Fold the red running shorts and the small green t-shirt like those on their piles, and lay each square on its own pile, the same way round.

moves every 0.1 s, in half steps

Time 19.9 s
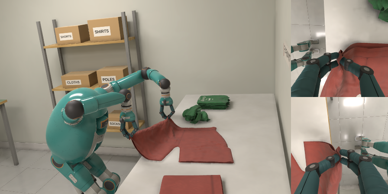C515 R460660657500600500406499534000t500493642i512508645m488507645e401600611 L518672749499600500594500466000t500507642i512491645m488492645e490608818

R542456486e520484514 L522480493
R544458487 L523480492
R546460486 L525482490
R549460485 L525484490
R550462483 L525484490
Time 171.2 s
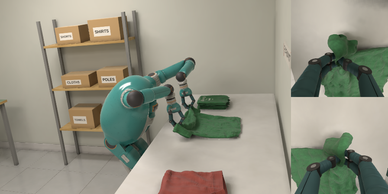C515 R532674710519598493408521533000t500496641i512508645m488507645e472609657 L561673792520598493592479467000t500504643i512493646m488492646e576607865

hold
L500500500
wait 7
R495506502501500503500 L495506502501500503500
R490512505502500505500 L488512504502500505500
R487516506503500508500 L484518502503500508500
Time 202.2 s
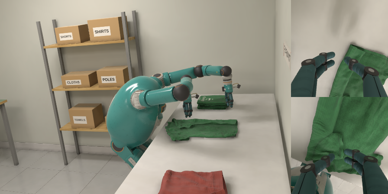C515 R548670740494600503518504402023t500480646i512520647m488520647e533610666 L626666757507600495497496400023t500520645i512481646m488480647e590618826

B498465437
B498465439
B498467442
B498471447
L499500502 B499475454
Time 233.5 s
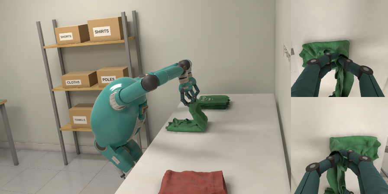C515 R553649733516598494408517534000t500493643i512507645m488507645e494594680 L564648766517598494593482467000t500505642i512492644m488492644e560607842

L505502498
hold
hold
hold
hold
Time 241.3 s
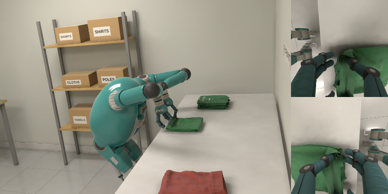C515 R513685744520598493408521533027t500477646i512522647m488521647e496605677 L525684779519598493592480467027t500523645i512479647m488478647e562623840

R486498508502498507500t500499500e499478508 L485498505502500505500i500499500
R484500513502496507500e494420536 L486496503502500505500
R484498509502498507500e480370567 L488496504502500505500
R492494499501502503500e470378566 L492498505
Re478436534 L495498502
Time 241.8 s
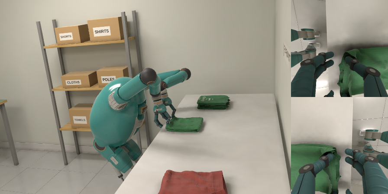C515 R510685746515599494407516533028t500476646i512522647m488522647e493584688 L522684780515599495593484466028t500523645i512478647m488478647e562622840

hold
hold
R503498499500502500500
hold
R500500500
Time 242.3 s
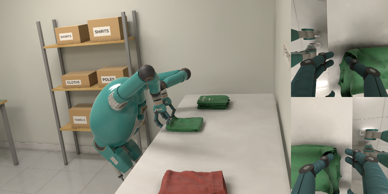C515 R510684745515599495407516534028t500476646i512522647m488522647e492582689 L522683780515599495593484466028t500523645i512478647m488478647e562622840

hold
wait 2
R495500502500500504500 L495500502500500504500
R488500504503500508500e501512487 L490500505503500508500
R485498505505498510500e499520480 L488498504505500510500
R486498503504500512500e500520478 L486498503504500512500
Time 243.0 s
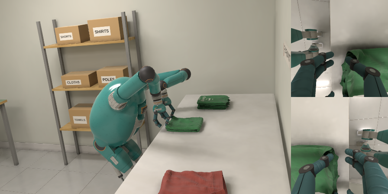C515 R507684746510599497406510534028t500476646i512522647m488522647e492584687 L520683781510599497593489466028t500523645i512478647m488478647e562623840

R488498504504500512500 L488498504504500512500
R490494505505500515500 L490492505505500515500
R490478505505500515500 L492478505505500515500
R494460504505500515500 L494462504505500515500
R499454502505500510500 L499456502505500510500
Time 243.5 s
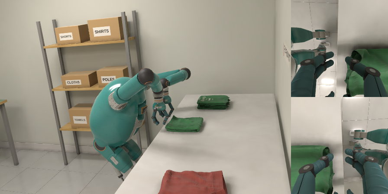C515 R505679747497600501406497534028t500476646i512522647m488522647e489585683 L517679782497600501594503466028t500523645i512478647m488478647e562622843

R505458498502500507500 L507458498502500505500
R515464495 L517464496501500503500
R522468493501500503500 L522468493
R524474494 L524474492
R522482493e494494500 L522480493502500501500
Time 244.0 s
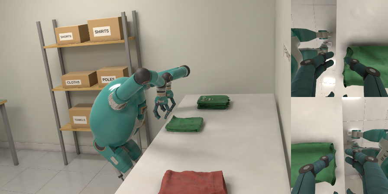C515 R509670746493600503406493534028t500476646i512522647m488522647e485584681 L521669781494600502594506466028t500523645i512478647m488478647e561617845

R513490494 L512490496
hold
hold
hold
R514500497501500503500 L513500494501500503500
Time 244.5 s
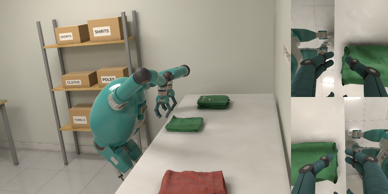C515 R510669745493600502406493534028t500476646i512522647m488522647e485583681 L523668781493600503594507466028t500523645i512478647m488478647e561617845

R527500491502500505500i500501500m500501500 L527500491500500504500t500501500i500499500m500499500e500502506
R535502488502500507500 L537502489502500507500e500504506
R537500487502500507500t500499500i500502500m500502500 L540500486502500507500t500502500i500498500m500498500
R544500487502500507500 L543500484502500507500i500499500
R547502484503500508500t500498500 L547502484503500508500i500499500
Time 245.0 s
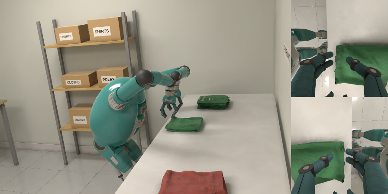C515 R521669742487599504407486534031t500476646i512523647m488523647e488587681 L533668777487599505593514466031t500525645i512476647m488477647e562618846

R551500484503500508500m500501499 L552502482503500508500t500501500m500499500
R554500482503500510500i500502499m500502499 L555500481503500508500t500502500i500499500m500499500
R559500482503500510500 L557500479503500508500t500501500m500499500
R559500480503500510500t500498500m500502500 L559500480503500510500t500502500i500498500m500498500
R561502481505500510500 L560502478505500510500t500501500
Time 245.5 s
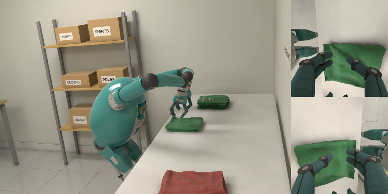C515 R536669737478597508409476533034t500474646i512525646m488525646e495593683 L548668772477597508591524467034t500526645i512475647m488475647e562621842

R561502481505500510500i500502500m500502500 L562504479505500510500t500502500i500498500m500498500
R561506481504500512500e536524529 L562508479505500510500t500501500e499500465
R560510483504500512500t500498499i500502500m500502500 L561510481504500512500t500502500i500498500m500498500e497490464
R558514484504500512500 L559512482505500510500e496492455
R556518483505500510500t500499500 L555516481505500510500e494498450
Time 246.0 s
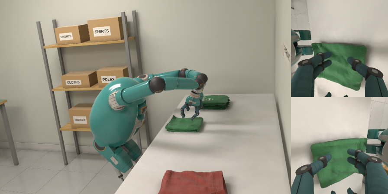C515 R552671732466593512412464532039t500471645i512527646m488527646e505601690 L564670766466593512588536468039t500529645i512473647m488473647e561621831

R551518484505500510500 L548518480503500510500e492500454
R544520485503500510500 L544522485503500508500e490502453
R537524489502500507500 L539524489502500505500e493514457
R532522489503500503500 L532522489500500504500e493514458
R525530490500500504500 L525528490502500505500
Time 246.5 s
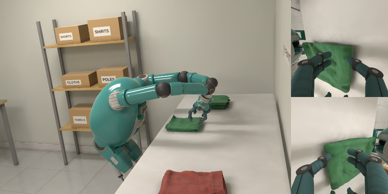C515 R562677728460590515415457530039t500471646i512527646m488527646e514612700 L574676763459590515585543469040t500529645i512472647m488472647e559624819

R523520492501500503500 L521520491
R512516496 L512516496502500501500
hold
hold
hold
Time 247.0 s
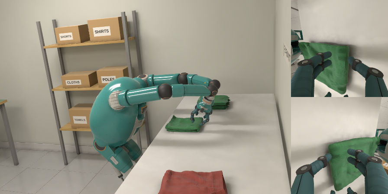C515 R564680728459590515415456530039t500471646i512527646m488527646e516616704 L576679762459590515584544469040t500529645i512472647m488472647e558626814

R503504499 L500506500
R504510500 L499510497
R506518500 L499516497
R506520500 L498518499
R504520500 L498522499
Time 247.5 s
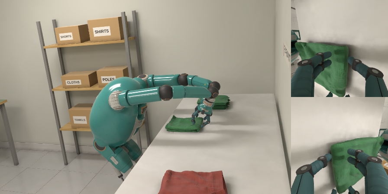C515 R566683728459590515415456530039t500471646i512527646m488527646e517618705 L576682761459590515584544469040t500529645i512472647m488472647e558627814

R502520501 L498522499
R502522501 L498520499
R502522501 L498520499
R502518501 L498518499
R500514500 L500514500
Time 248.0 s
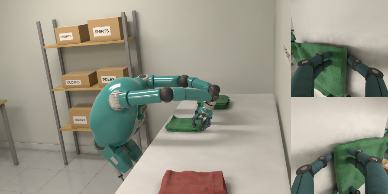C515 R566688728459590515415456530039t500471646i512527646m488527646e518622706 L576687761459590515584544469040t500529645i512472647m488472647e558630814

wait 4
Rt500499500 L498502499
R499502502t500501500 Li500502499m500501499
Rt500504499i500498500m500497500 Lt500497499i500504499m500504499
R497504501t500509498i500494499m500494499 L498504499t500492498i500507498m500507498
Rt500515495i500488497m500488497 L497504501t500485496i500512497m500511497
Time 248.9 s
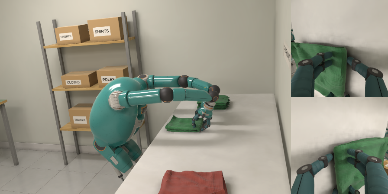C515 R566689728459590515415456530033t500475645i512526646m488525646e518622706 L575688761459590515584544469033t500526644i512476646m488475646e558631814

R497502501t500516495i500487497m500487497 L497502501t500484495i500513496m500512497
Rt500497502i500500501m500500501 Lt500480492i500517495m500517495
R497502501t500497502i500501501m500501501 L497502501t500485494i500514496
Rt500502501i500497500m500497500 Lt500492498i500509498m500509498
R497502501t500510497i500492498m500492498 L499502502t500497501i500504500m500504500
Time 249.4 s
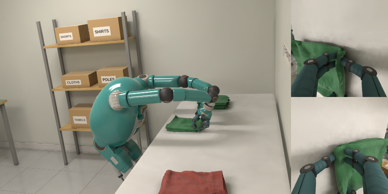C515 R565690728459590515415456530019t500483644i512519645m488518645e517622705 L575689761459590515584544469004t500509640i512489643m488488643e558631815

R496502500t500513495i500490497m500489497 L499502502t500499502i500502501m500503501
Rt500512495i500490497m500490497 L497502501t500499501m500502500
Rt500507498i500493499m500493498 L497502501m500502500
R497502501t500507498i500493498m500492498 L497502501t500499500m500502500
Rt500508497i500492497 L497504501i500502500
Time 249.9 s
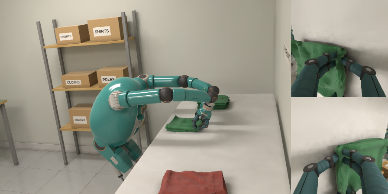C515 R564690728459590515415456530005t500490642i512513645m488513645e517622704 L574689762459590515584544469006t500511643i512488645m488488645e558631815

R497502501t500511495i500490496m500489496 Lt500497499i500504499m500504499
R497502501t500513494i500489496m500488495 L497504501t500491496i500508497m500509497
R497504501t500516492i500486495m500485494 Lt500486493i500513495m500513495
R497504501t500518491i500484494m500483493 L497504501t500481491i500516493m500516493
R496504500t500519490i500484493 L497504501t500481490i500517493m500516493
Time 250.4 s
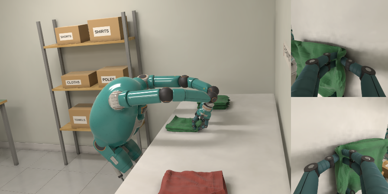C515 R564691729459590515415456530004t500491642i512512645m488512645e517621703 L574689762459590515584544469003t500510642i512490645m488489645e559631816

Ri500484493m500482492 L497504501t500481490m500516493
R497502501i500483493 L497504501t500481490m500517493
Rt500519490 L497504501i500517492
Lm500517492
Ri500483492
Rt500520489m500481492
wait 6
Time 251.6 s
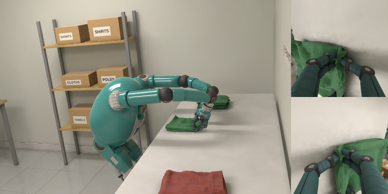C515 R563691729459590515415456530003t500491642i512511645m488512646e516621703 L573690762459590515584544469002t500509642i512490645m488490645e559631817

R497492501 L499494502498500499500
R495482502499500497500 L497482501499500497500
R493474502497500497500 L497474501500500496500
R493468502498500495500 L497468501498500495500
R493466502498500495500 L497466501498500495500
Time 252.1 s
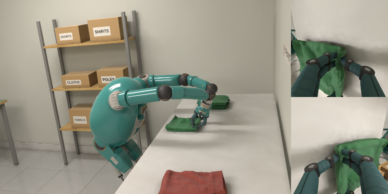C515 R562686729461591514414459531003t500491642i512511645m488512646e515616700 L573685762461591514586541469002t500509642i512490645m488490645e559628819

R493464502500500496500 L495464502498500495500
R492460503498500495500 L493460502498500495500
R490458503498500493500 L493456502498500493500
R488456504497500490500 L492454503497500490500t500480489
R486454503496500488500 L490454505495500490500m500517492
